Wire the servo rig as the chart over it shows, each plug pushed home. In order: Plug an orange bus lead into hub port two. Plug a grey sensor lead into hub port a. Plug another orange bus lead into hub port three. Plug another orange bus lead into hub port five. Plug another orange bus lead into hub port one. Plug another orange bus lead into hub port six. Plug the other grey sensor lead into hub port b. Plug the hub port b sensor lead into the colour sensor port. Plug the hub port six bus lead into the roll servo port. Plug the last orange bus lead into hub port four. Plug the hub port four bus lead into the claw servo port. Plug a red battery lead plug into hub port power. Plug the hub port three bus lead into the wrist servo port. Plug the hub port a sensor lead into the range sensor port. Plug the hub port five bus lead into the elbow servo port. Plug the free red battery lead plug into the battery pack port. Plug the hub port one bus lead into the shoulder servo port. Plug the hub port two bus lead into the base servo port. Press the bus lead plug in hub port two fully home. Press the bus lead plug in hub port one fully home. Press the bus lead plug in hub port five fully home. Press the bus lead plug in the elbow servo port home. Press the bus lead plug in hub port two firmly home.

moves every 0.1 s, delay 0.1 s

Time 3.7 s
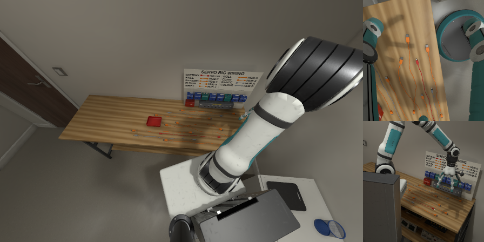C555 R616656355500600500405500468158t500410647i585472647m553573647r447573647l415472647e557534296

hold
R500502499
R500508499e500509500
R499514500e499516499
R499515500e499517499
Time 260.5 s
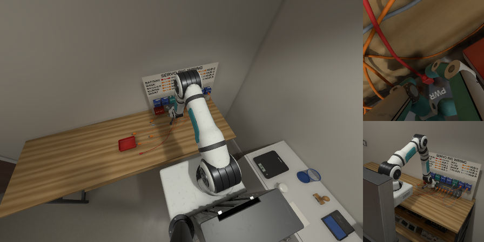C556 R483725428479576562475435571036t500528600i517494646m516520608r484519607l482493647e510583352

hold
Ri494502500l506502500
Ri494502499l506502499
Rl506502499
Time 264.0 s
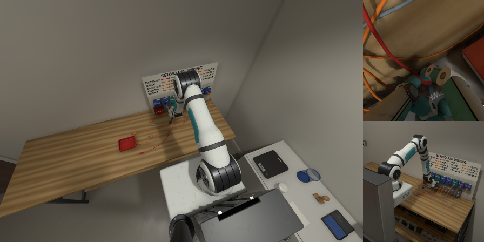C555 R482725430479576561476436573036t500528600i508494647m516520608r484519607l490494647e509584354

R496497516
hold
Ri499507499l503507499
Ri497511498l503511499
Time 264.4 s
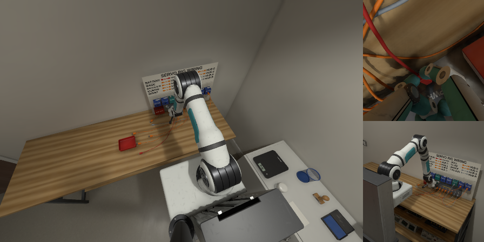C555 R482725431479577561475436573036t500528600i509492647m516520608r484519607l490492647e509584354

Ri496512498
Ri496512498l503512499
R500501503i493510496l508509495
R501499501i489506493l512506493
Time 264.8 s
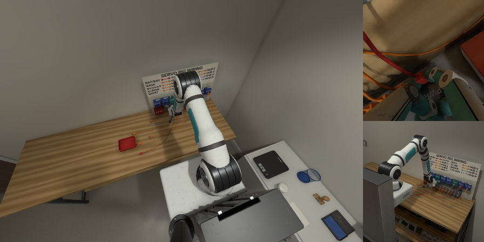C555 R482725432479576562476434572036t500528600i512500649m516519607r484519606l488500649e509585353

R502500498
R503499495i495492498
R504499493
R504499491i495491498
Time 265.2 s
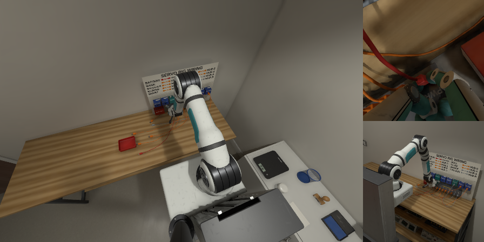C556 R482725431479575563476434571036t500528600i512501648m516520608r484519607l488504648e510585353

R504499491i492492496
R503499493i488495494
Ri485500493
hold
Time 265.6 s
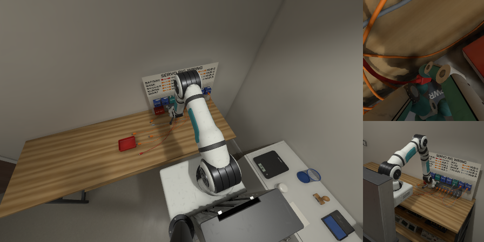C556 R483725429479575562476434571036t500528600i509488647m516520608r484519607l494508645e510584353

hold
hold
Ri506498501l494498501
hold
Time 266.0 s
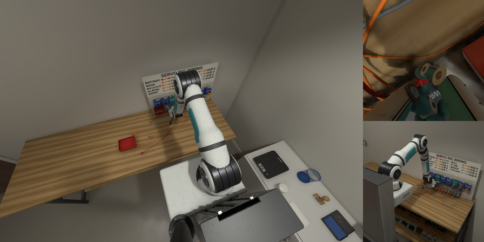C556 R483725429479575562476434571036t500528600i505488646m516520608r484519607l494509644e510584352

hold
Ri506498500l494498501
Ri507501500l495495501
Ri505505500l496492501
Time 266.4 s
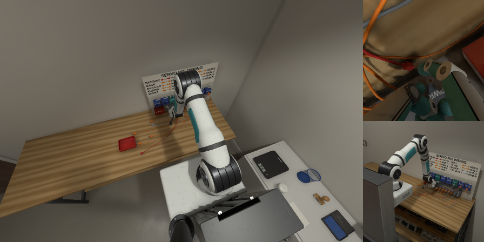C556 R483725429479575562476434571036t500528600i512485647m516520608r484519607l488507645e510584352

Ri503507500l495490502
Ri502506500l497492501
hold
Ri501502500
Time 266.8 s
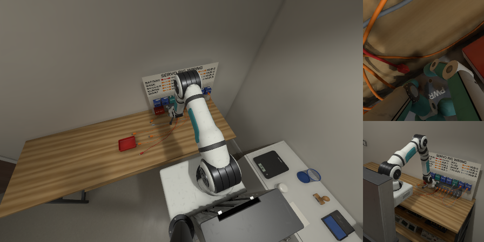C556 R483725429479575562476434571036t500528600i517493647m516520608r484519607l483496646e510584352

Rl499499500
hold
Rl500499500
R502496497
R503492493
R503485486500498500500
R502480478500496500500
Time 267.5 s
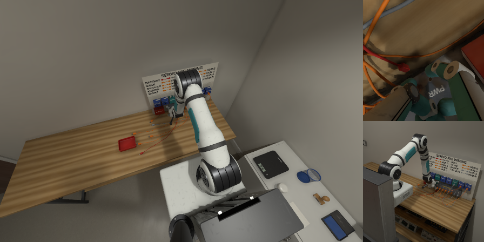C556 R483724428479575562476434571036t500528600i517494647m516520608r484519607l483494646e510582352

R497478470500491500500
R490481462500485500500
R481488457500478500500
R474496453500473500500
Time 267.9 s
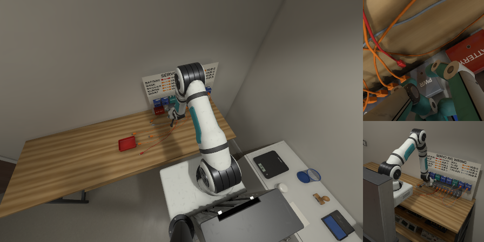C556 R481715415471575559467434567036t500528600i517494647m516520608r484519607l483494646e511572347

R470500451500470500500
R468501450499468501500
R468501450499467501500
R468501450500468501500
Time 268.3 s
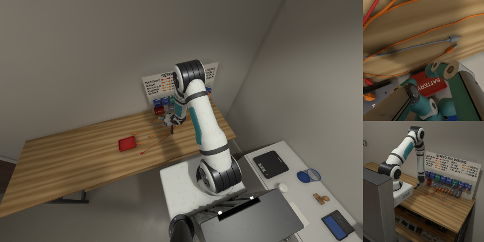C556 R468715395450575542442434548036t500528600i517494647m516520608r484519607l483494646e510569344

R467502450500468500500
R466502451499467500500
R466501451499467501500
R467501451499468501500
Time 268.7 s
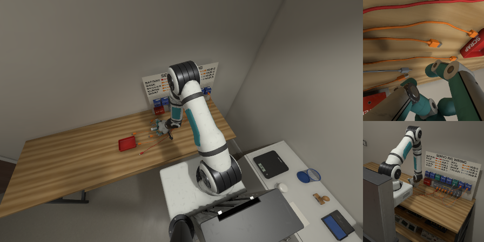C555 R453715373436576515426435516036t500528600i517494647m516520608r484519607l483494646e504569342

R466502451500468500500
R466502451500468500500
R468504453499469500500
R470505458499472501500
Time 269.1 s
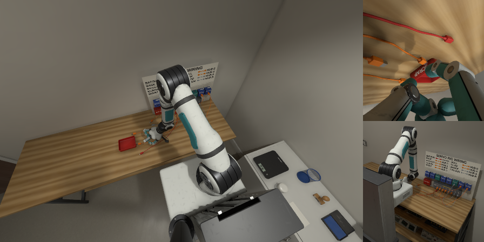C555 R439716352437576485426435482036t500528600i517494647m516520608r484519607l483494646e495571338

R476507467500478501500
R484509476500484500500
R492509487500491500500
R497507494
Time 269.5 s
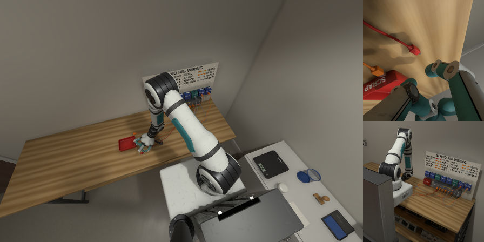C555 R429720337445576465436435459036t500528600i517494647m516520608r484519607l483494646e486576334

R500504498
R501501499
hold
hold
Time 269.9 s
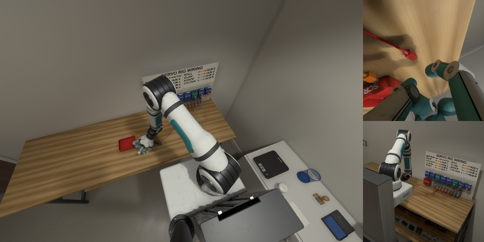C555 R428722335446576463438435457036t500528600i517494647m516520608r484519607l483494646e484578334

hold
hold
R501498500
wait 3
R500502500
R500506500500499500500
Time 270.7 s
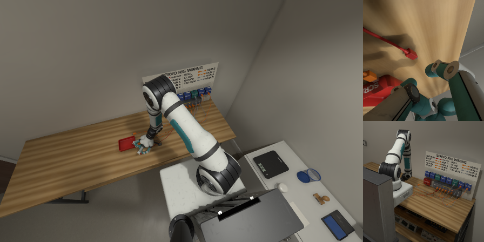C555 R427722335446576463438435457036t500528600i517494647m516520608r484519607l483494646e484578334

R500510501
R499514501
R500516501
R500516500
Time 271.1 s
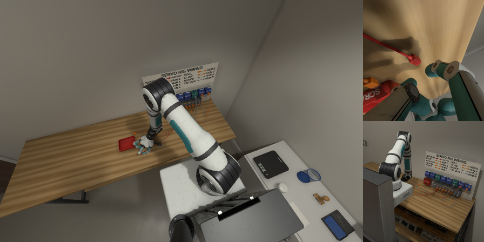C555 R427726336446576462438435457036t500528600i517494647m516520608r484519607l483494646e483582336

R500513500500500501500
R501510499
R502507500
R501504500
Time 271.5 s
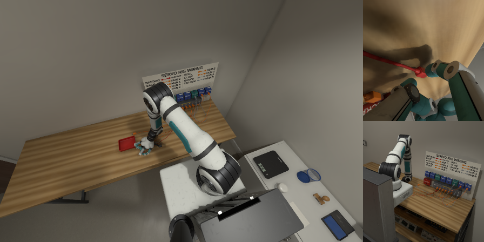C555 R426732336446575462439434457036t500528600i517494647m516520608r484519607l483494646e481588337

R501501500
R501500499i500499499
hold
Ri500498499l500499501
Ri494501500l506501500
Ri491502497l509502497
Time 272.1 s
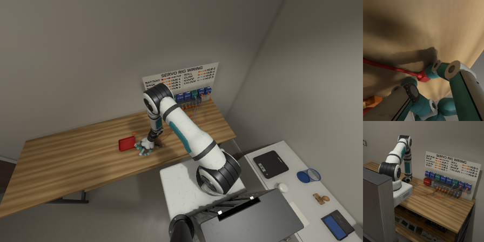C555 R426734336446575462439434457036t500528600i517495646m516520608r484519607l483495646e481589338

hold
Ri490503495
Ri489503494l505501497
Ri489503494
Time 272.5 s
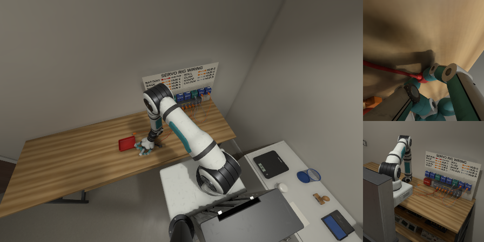C555 R426734336446575462439434457036t500528600i512496645m516520608r484519607l488497646e481589338

Ri491502495l507501497
Ri493501496l508501496
hold
hold
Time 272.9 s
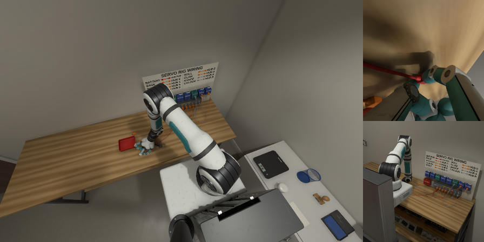C555 R426734336446575462439434457036t500528600i510498644m516520608r484519607l486497646e481589338

R500497498
R498495496
R495493494
R492491491
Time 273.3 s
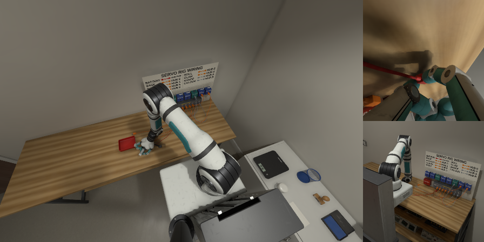C556 R426733335446575462439434457036t500528600i510498644m516520608r484519607l486497646e481588337

R487490487
R483489484
R479490482
R476491481
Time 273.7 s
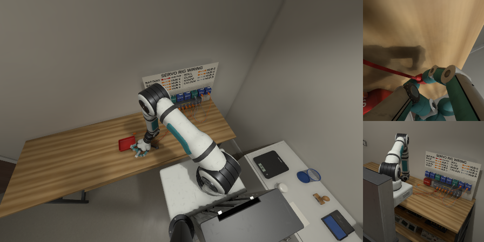C555 R420729331446575462439434457036t500528600i510498644m516520608r484519607l486497646e477585332

R474493481
R473494481
R472496480
R472498480
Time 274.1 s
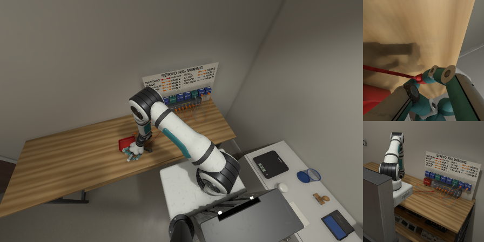C555 R409727323446575462438434456036t500528600i510498644m516520608r484519607l486497646e472584325

R472500481
R471500481
R471500481
R471499481
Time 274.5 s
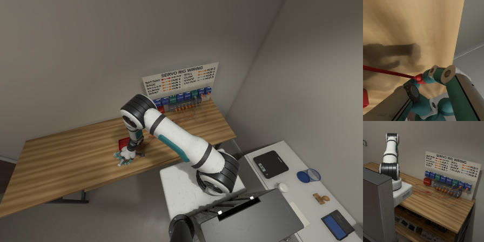C555 R396727315446575462438434456036t500528600i510498644m516520608r484519607l486497646e466586318

R471500481
R471500480
R472500481
R474501482500500500500
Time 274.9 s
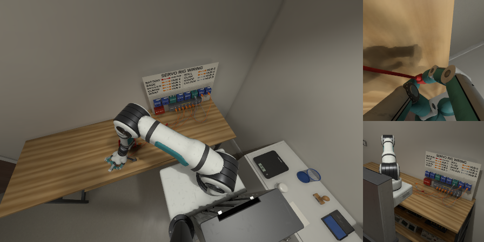C555 R383727307446575462439434456036t500528600i510498644m516520608r484519607l486497646e461590311

R477502484
R480504485
R483506488
R485507490
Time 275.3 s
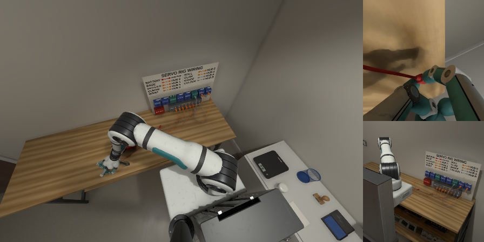C555 R372729300447575462438434456036t500528600i510498644m516520608r484519607l486497646e457595305

R489507492
R492506493
R496504496
R498503498
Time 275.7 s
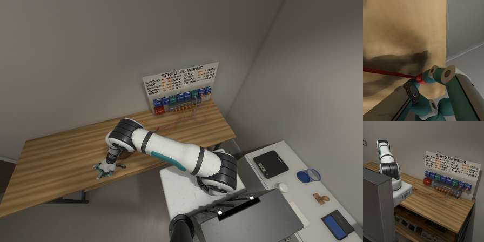C555 R367732297447576462438434456036t500528600i510498644m516520608r484519607l486497646e455600303

hold
R501499499
hold
hold
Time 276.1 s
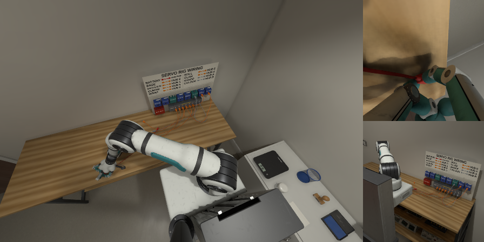C555 R366733296446575462438434457036t500528600i510498644m516520608r484519607l486497646e455602302

Ri506498500l497499500
Rl495499500
Ri506498500l494498500
Ri506498500l497499500
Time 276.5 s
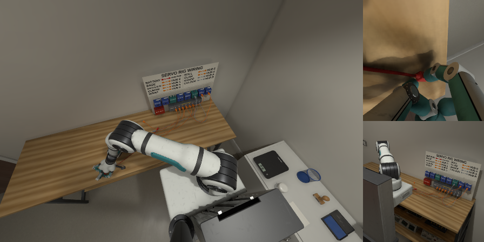C555 R366733296446575462438434457036t500528600i514496644m516520608r484519607l483496646e455602302

Ri503499502l501499501
Ri500499502l503500501
Ri497500501
Ri498500501l502500500
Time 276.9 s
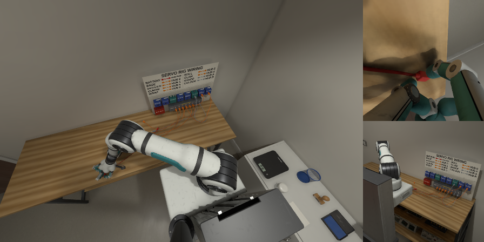C555 R366733296446575462438434457036t500528600i517495645m516520608r484519607l483495647e455602302

hold
hold
R502494499
R502488499
R504481502500502500500
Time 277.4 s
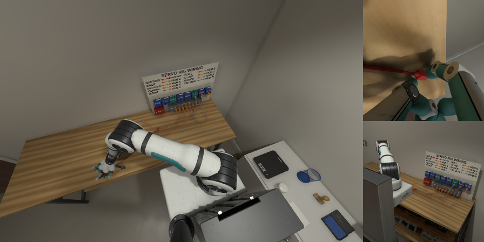C555 R366732296446575462438434457036t500528600i516495646m516520608r484519607l484495647e455601302

R508477507500506500500
R515477514500512500500
R522481520500518500500
R527488524500522500500
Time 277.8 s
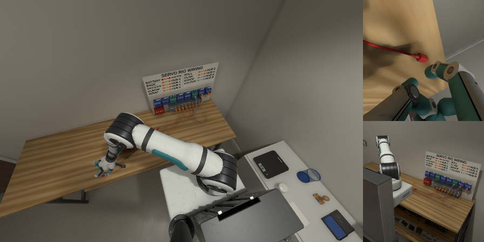C555 R370723301442575469433434465036t500528600i516495646m516520608r484519607l484495647e458591303

R529494526500523500500
R529497527500524500500
R529497528500525500500
R529497529500526500500
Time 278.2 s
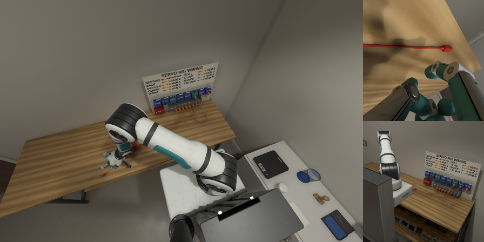C555 R381721313435575490425434490036t500528600i516495646m516520608r484519607l484495647e462582304

R531496531501527500500
R533496533501529500500
R534496534500531500500
R535497535500532500500
